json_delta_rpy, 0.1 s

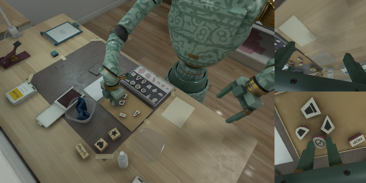R 567 -248 33, 2 0 -100, 28 96 1, 24. L 467 196 177, 21 -36 -91, 86 50 0, 100. Base. Camera 951 60 753, -54 -26 -80, -46 89 2

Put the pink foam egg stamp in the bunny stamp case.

{"right": {"position": {"x": -5.1, "y": 6.6, "z": 9.0}, "rotation": {"roll": 0.0, "pitch": -0.1, "yaw": 5.5}, "grip": 0.14}}
